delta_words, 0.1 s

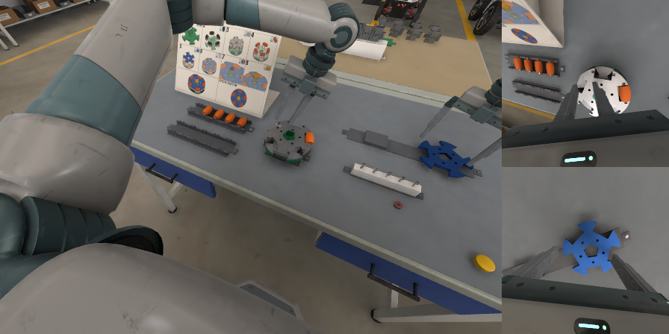R 598 467 428, 0 100 0, 56 0 -83, 128. L 104 414 504, -29 95 7, 93 30 -23, 35. Base. Camera 525, 0 80 60, 100 0 0

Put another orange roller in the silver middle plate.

R right 0 L left 68 down 3 away 37 tipnear 1 cw 3 tipright 4 B500500500
